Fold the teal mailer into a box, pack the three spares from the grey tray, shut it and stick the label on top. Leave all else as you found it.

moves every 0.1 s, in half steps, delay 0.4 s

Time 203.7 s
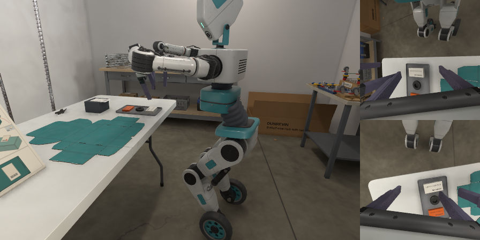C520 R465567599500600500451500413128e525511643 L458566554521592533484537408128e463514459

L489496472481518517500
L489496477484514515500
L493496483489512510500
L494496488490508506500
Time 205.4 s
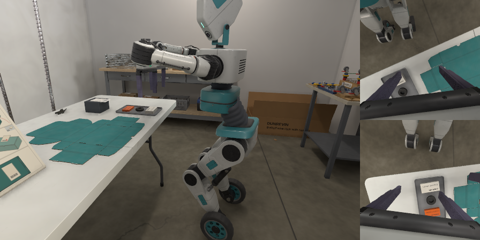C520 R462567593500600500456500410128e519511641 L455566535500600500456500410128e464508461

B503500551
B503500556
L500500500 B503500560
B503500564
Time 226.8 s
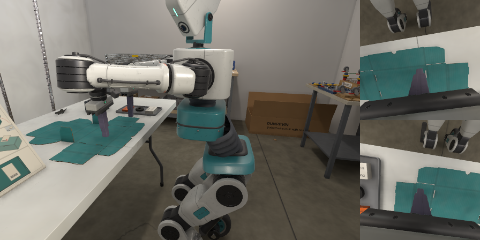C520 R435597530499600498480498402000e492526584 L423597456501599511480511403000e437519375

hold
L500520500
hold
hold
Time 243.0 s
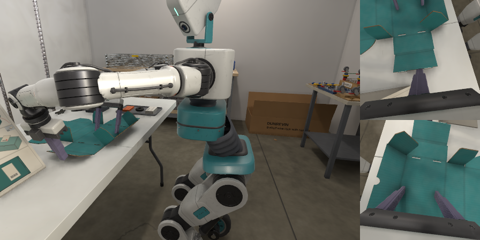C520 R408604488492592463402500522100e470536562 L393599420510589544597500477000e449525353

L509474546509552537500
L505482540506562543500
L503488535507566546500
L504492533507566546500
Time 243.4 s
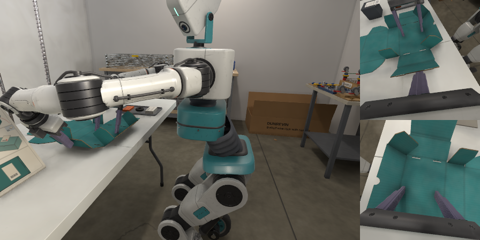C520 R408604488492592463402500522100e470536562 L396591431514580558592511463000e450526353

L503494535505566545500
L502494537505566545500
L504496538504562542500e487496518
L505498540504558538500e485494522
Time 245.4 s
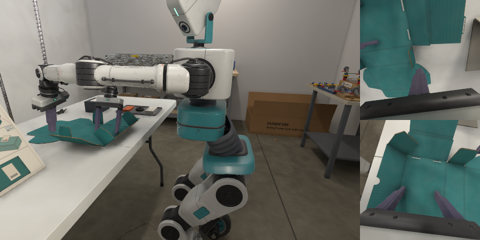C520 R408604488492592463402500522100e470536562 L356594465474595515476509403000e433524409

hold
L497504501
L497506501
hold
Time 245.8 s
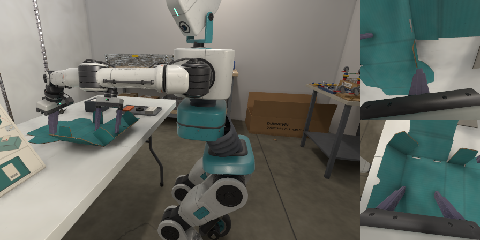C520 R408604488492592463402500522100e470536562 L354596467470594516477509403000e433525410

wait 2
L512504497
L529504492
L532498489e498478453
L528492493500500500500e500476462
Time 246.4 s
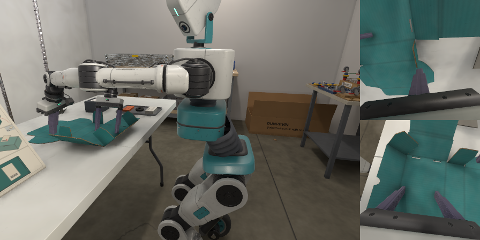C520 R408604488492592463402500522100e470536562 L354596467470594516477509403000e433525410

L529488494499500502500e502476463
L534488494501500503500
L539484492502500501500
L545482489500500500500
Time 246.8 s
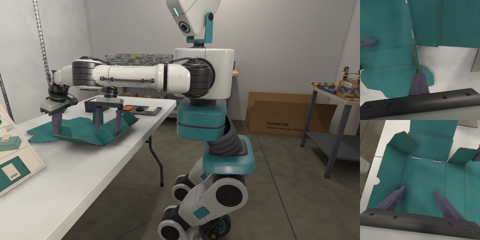C520 R408604488492592463402500521100e470535562 L360594465468594516477509403000e432520401

L555488487499500502500
L562498486501500503500
L565510485499500502500
L564520482499500502500
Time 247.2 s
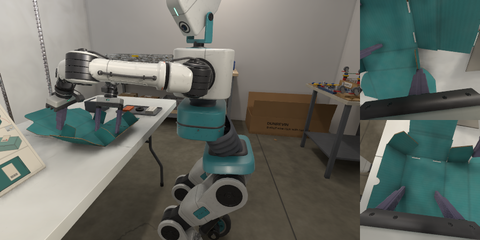C520 R408604488492592463402500520100e470536562 L367588463463591517477509403000e434515391

L561532483500500500500
R504534500 L553538483500498500500
R505500503 L529534490
R509462509503500499464 L512528493
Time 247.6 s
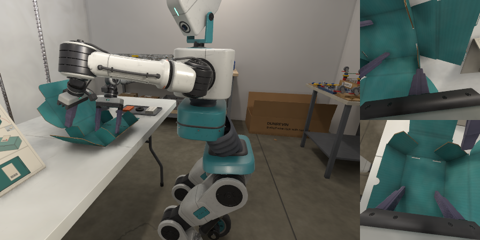C520 R408604488492592463402500520100e470536561 L380585461457588519476509403000e436511380

R516428521505500498500
R526418533512500499500
R536430544517502497500
R546440551520504494500
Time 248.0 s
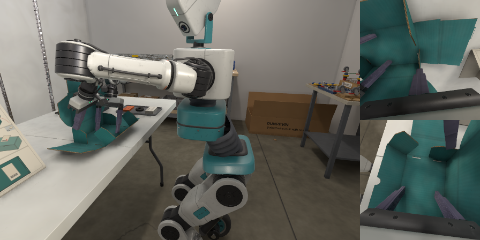C520 R409601489493593464402501521100e470534563 L386587459455587520477510403000e438511376

R552448554520502494500
R557458556518502495500e529460532
R566482556511502496500e544476546
R566504552
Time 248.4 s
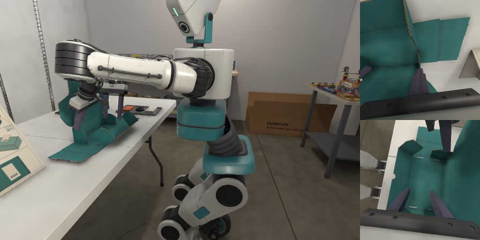C520 R417585498494597475403500522064e474523568 L386587459455587519477510403000e438511376

R542510532
hold
hold
hold
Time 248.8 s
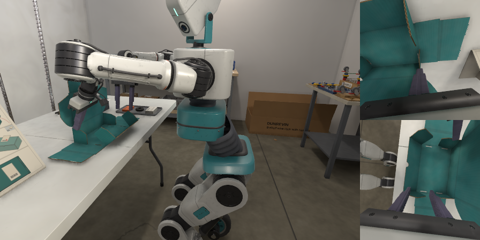C520 R431580510495598483403499524064e483518578 L386587459455587519477510403000e438511376

hold
hold
R497502501
hold
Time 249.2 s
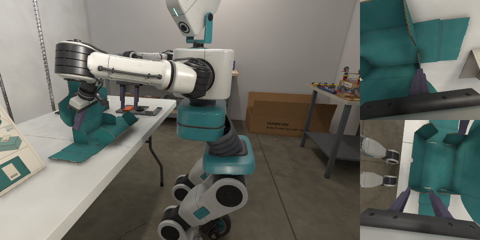C520 R433580511495598483403500524064e485518579 L386587459455587519477510403000e438511376

hold
R498502499
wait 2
R492528503501496498500
R482550505501494498500
R470538508
R458514509
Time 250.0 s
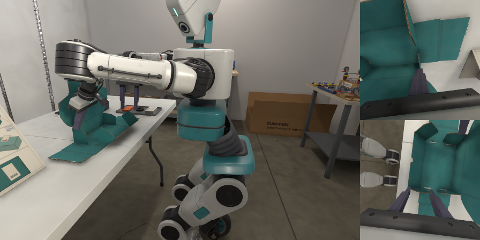C520 R432581511496598483403500523064e485519579 L386587459455587519477510403000e438511376

R450508511
R449514513
R451522514
R455530511
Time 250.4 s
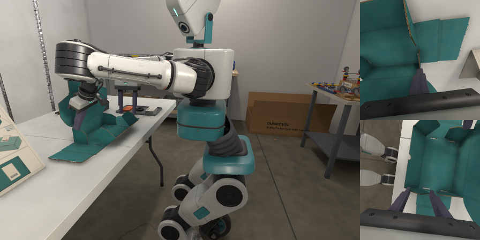C520 R428587512497598483402501521065e482522577 L386587459455587519477510403000e438511376

R462536504
R474538499 L506520496
R488534497 L505494494
L506466487e509474491
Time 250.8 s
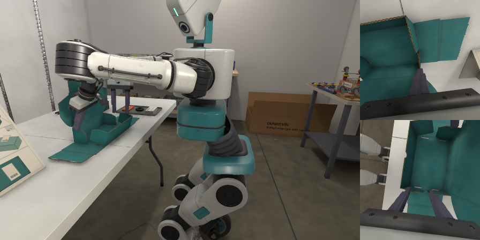C520 R417587514498598482402501521064e477523572 L386587459455587519477510403000e438511376

L515452460
R496532503 L530462428501498494540
L525478408503490479540
L512490401506484465540
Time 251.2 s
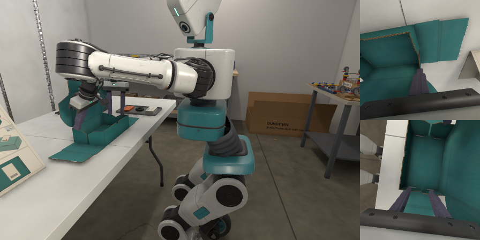C520 R413589514497598483402501521062e476523570 L388586458456588519477509403000e439508375

L501500401508478455540
L495504400509476449533
L494508402512476448500
L496516411517478451500e511520481
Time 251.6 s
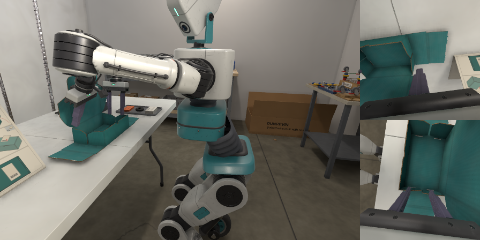C520 R413589514497598483402500521062e476523570 L393578441464592518483513402001e447507359

L498540448532486462500e510536480
L498564486545494475500e510552478
L497572510545498486500e508560484
L499562524535500492500e503550493
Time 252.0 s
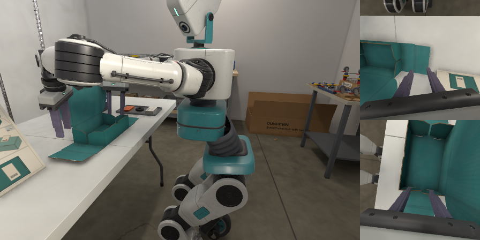C520 R413589514497598483402500521062e476523570 L393578420496597524507524403045e451512353

L505530536519502498500
L506496543506504501500
L506474547500506504500
L504468546499508506500
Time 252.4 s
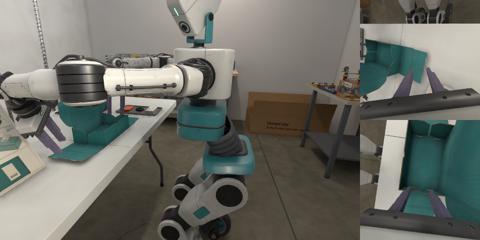C520 R413589514497598483402500521062e476523570 L393590417511585552517550415045e452523350

L506470547502514510500
L509478551503520512500
L509488555502522514500
L510498558504522515500
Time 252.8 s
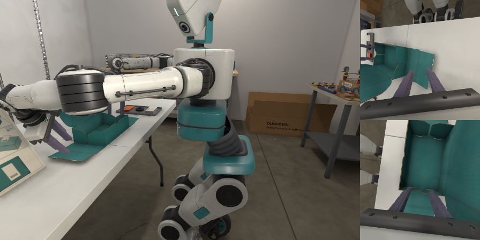C520 R413589514497598483402500521062e476523570 L395589426512582556513555417045e451522351

L508510557503520512500e482500523
L508518553502516510500e482500524
L503514535502510505500
hold
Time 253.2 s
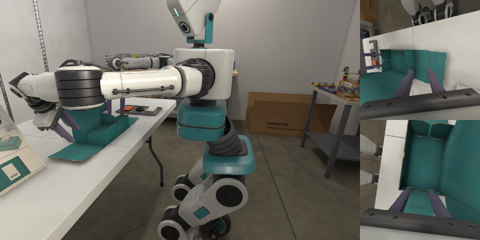C520 R413589514497598483402500521062e476523570 L398584437511582556495557418045e448522354

hold
L496504498500500500500
L495508502498500499460
L490524511490500502460
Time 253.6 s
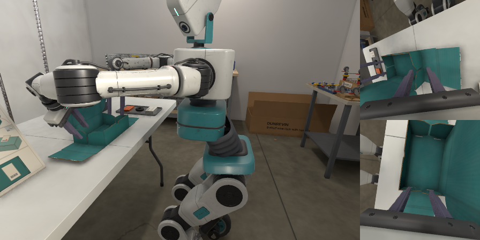C520 R413589514497598483402500521062e476523570 L400586446512582556483557420045e446522358

L486544520483498503460
L489550519488498501465
L494548513
L499536515
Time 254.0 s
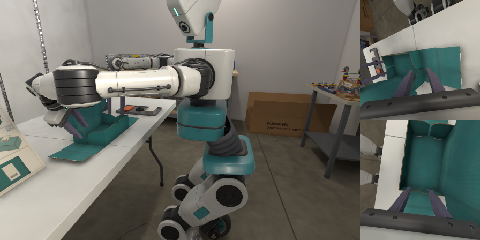C520 R413589514497598483402500521062e476523570 L399587446512583555483556419044e445522359

L500520522
L501508525
L501504521
L500504513
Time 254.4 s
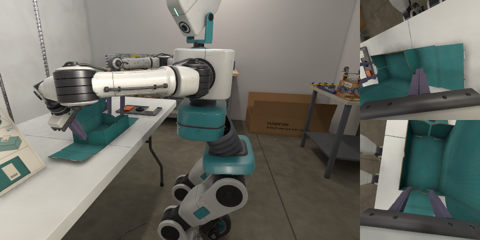C520 R413589514497598483402500521062e476523570 L398596450510586549482550415000e442524364

L498504504500500500500
L494496484
L489484459
L485470439e520482468
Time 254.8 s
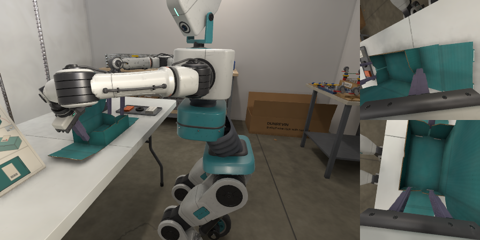C520 R413589514497598483402500521062e476523570 L399597454510586549483550415000e441524366

L485464435
L489476459
hold
hold
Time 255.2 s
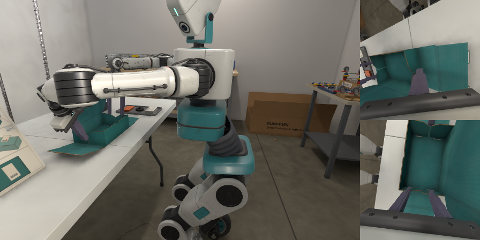C520 R413589514497598483402500521062e476523570 L398595448510586549482550415000e444523361

hold
L491506454487484496500
L488506405473470491500
L488504387471464491500
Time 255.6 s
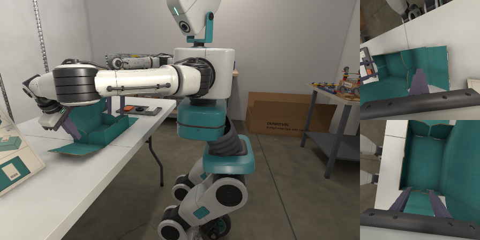C520 R413589514497598483402500521062e476523570 L396590441510586550482550415000e445521359

L489510395472466489500
L491530422483474489500e514494485
L493550454495484491500
L497552488505492494500
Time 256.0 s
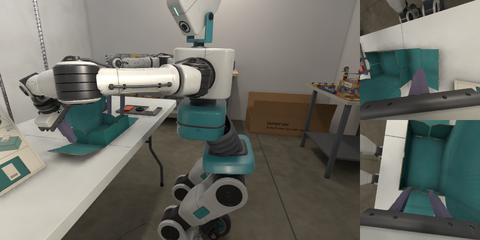C520 R413589514497598483402500521062e476523570 L395590428506592540497540408000e449518354

L500544513513498495500
L502522528520500496500
L502500532522500495500
L503482535524500496500
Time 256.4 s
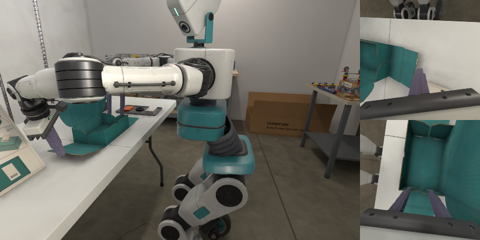C520 R413589514497598483402500521062e476523570 L394597413506594532515531406000e451520351

L504474538527500495500
L508470548525502494500
L504474542515500496500
L502484528508500497500
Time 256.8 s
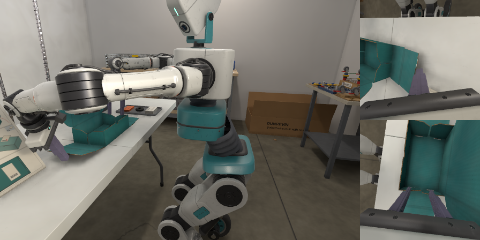C520 R413589514497598483402500521062e476523570 L395600418509588546517544412000e452524350

L499496511
L497502501
hold
L497500501500500500525
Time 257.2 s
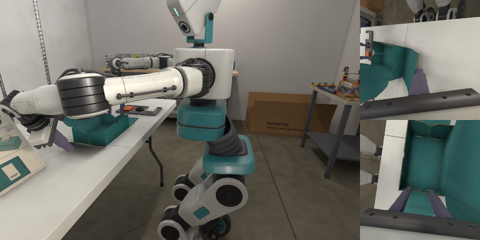C520 R413589514496598483402500521063e476523570 L396593426512580558518556419000e452525350

L497484507496502503500
L498466514495506506540
L501462530497516512540e490476511
L504470542501524516533
L505484554503526517500
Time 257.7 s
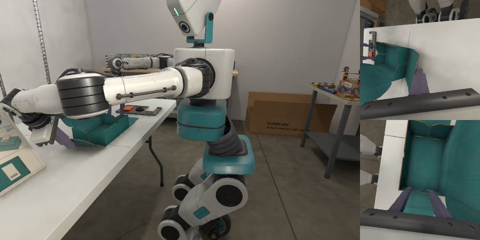C520 R413589514496598483402500521063e476523570 L397592427512580559518556419000e452524350

L508496557504524515500
L510508558503520512500
L508518553502516510500
L504516533501510507500
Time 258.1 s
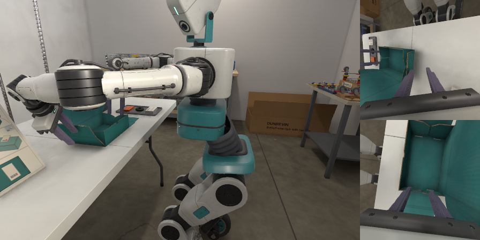C520 R413589514496598483402500521062e476523570 L398584434511582556501557418045e450521353

hold
hold
hold
L500488518
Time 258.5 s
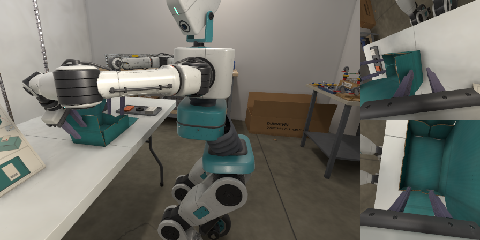C520 R413589514496598483402500521062e476523570 L400586445511582556484557420045e447522357

L502476532
L504482542e484484523
L504500542
L505512540
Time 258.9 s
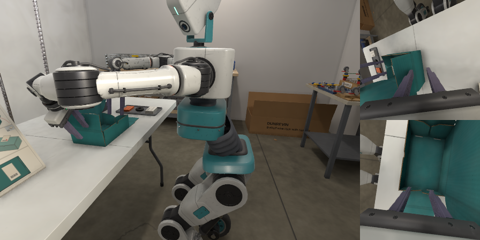C520 R413589514497598483402500521062e476523570 L400586446511582556484557420045e446522357

L504520538498500499500
L503530530491500500500
L500538518482500505504
L500542509478498509500
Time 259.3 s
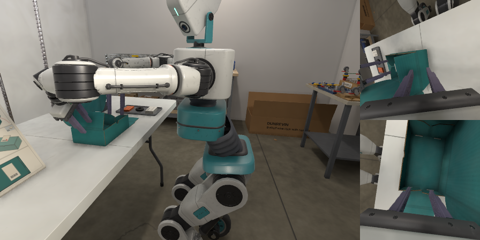C520 R413589514497598483402500521062e476523570 L402583454511582556484557419044e444520361

L500546504477494516500
L503550504474490525500
L504552502474488532500e493464523
L504546497475490537500e493462528
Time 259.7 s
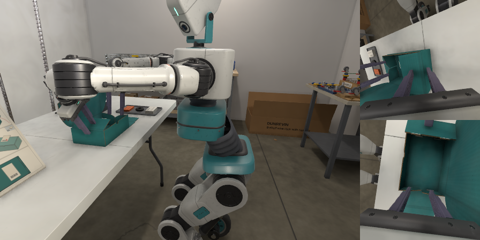C520 R413589514497598483402500521062e475523570 L403588459508587549482549415045e441518367

L503540495476490540495e491466538
L504536495476492540500e486478547
L504528497479494539494
L500518496485496531500
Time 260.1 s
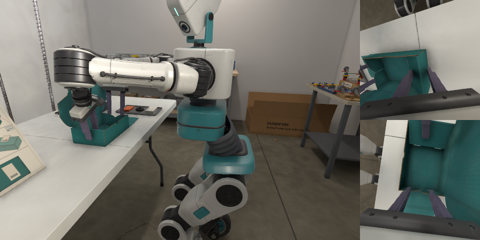C520 R413589514497598482402500521063e475523570 L403597460486593533481530406048e439511372

L498508495490498520484
L495502491491500509500
L495498491492500503490
L494498488493500501473
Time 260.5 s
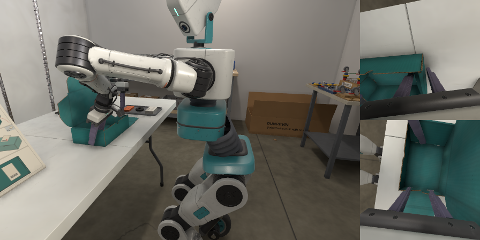C520 R413589514497598482402501521063e475523570 L405603459457589517480509402043e437509381

L495500493496500500500
L496498500
hold
hold
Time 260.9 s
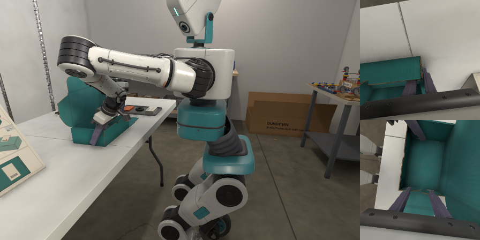C520 R413589514497598482402501521063e475523570 L405603456451586511480501402011e436508383

hold
R496524498
R496510494502500501500
R496482489
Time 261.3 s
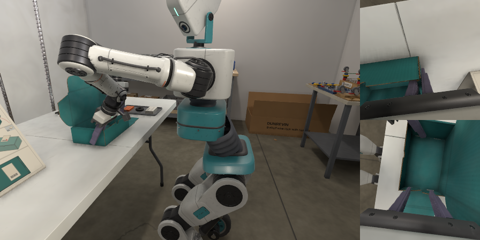C520 R413589514497598482402501521063e475523570 L405603456450586510480500402009e436508384

R500454482500494504460
R499448460497470510460
R501462438497446512460 L502500501500500500500
R499476424496434513460 L500502500
R495482422497432516463
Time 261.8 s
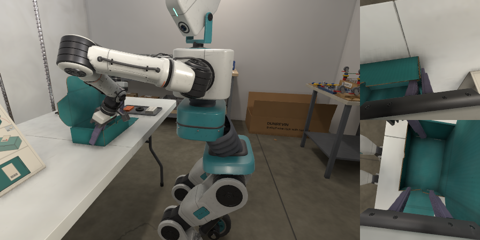C520 R412586513497599483402500520064e475521569 L404603456451587510480500402009e436508383

R493490423496432518500e477498465
R486494424496432518500e477496460
R475498428495432520500e473508454
R467502431497432521500e472512447
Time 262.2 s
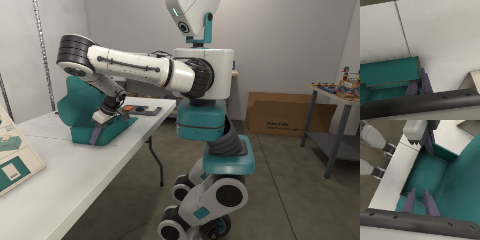C520 R412578499495598479402491480024e470520563 L404603456451587510480500402009e436508383

R460508432496432522500
R455510432496432522500
R452512430497438521500
R455520427498446519500
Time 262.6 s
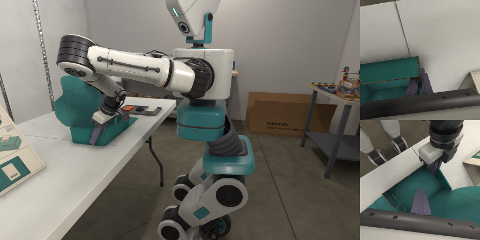C520 R408577482494596473428477435000e464520552 L404603455451587510480500402009e436507384

R468534433498466513500
R479542448499488506500
R489542472
R496536494
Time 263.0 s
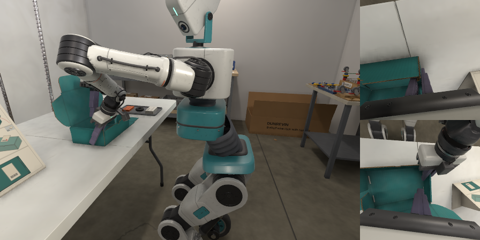C520 R398579467494594468470467410000e458523535 L404603456451587510480500402009e436507383

R497536505
R498546508 L501498503500500500510
R498548508 L501498503500500500505
hold
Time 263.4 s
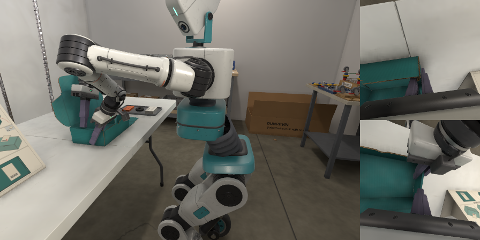C520 R394586458494594466481466408000e457527528 L404603455451587510480500402009e436508383

hold
R498548508
hold
hold
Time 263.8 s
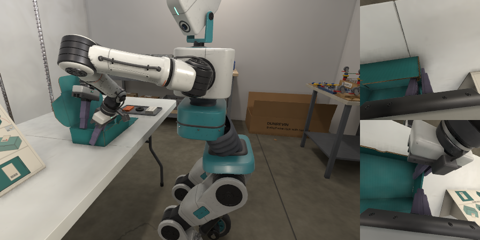C520 R394587458493593464482463409000e457528529 L404603455451586510480500402009e436508383

hold
hold
hold
hold
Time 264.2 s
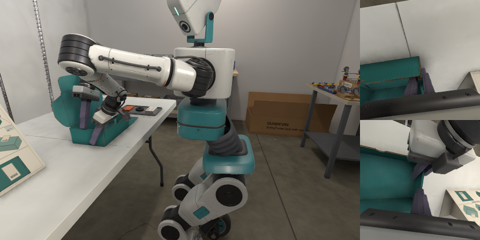C520 R394587458493593464482463409000e457528529 L405602456450586510480500402014e436508383

hold
hold
hold
R497510505 L496502500499500497493
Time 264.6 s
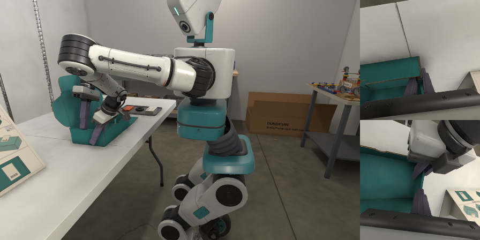C520 R394587458493593464482463409000e457528529 L405602456450586510480500402014e436508383

R501480507
R520458527 L498500499500500500500
R545446553
R555456575501506498500
